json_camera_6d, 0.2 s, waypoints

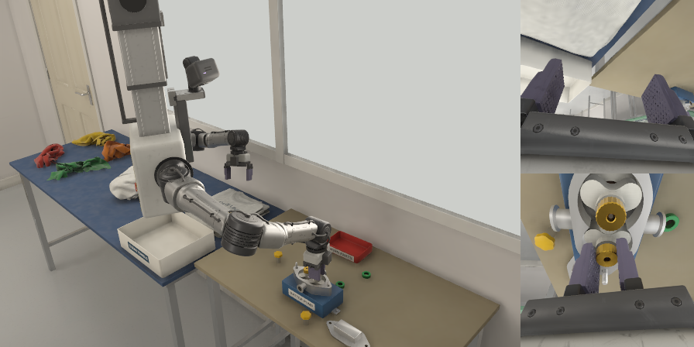R 191 334 1663, 6 89 45, 53 -41 74, 23. L -96 16 2185, 0 99 12, 91 5 -42, 94. Base. Camera 1173, -6 -89 -45
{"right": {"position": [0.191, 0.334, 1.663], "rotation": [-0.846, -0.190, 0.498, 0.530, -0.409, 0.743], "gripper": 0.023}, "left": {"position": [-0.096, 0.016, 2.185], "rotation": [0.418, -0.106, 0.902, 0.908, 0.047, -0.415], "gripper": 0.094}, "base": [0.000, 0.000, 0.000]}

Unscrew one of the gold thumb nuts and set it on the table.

{"right": {"position": [0.191, 0.334, 1.663], "rotation": [-0.998, 0.043, 0.052, 0.027, -0.450, 0.892], "gripper": 0.013}, "left": {"position": [-0.096, 0.016, 2.184], "rotation": [0.418, -0.106, 0.902, 0.908, 0.047, -0.415], "gripper": 0.094}, "base": [0.000, 0.000, 0.000]}
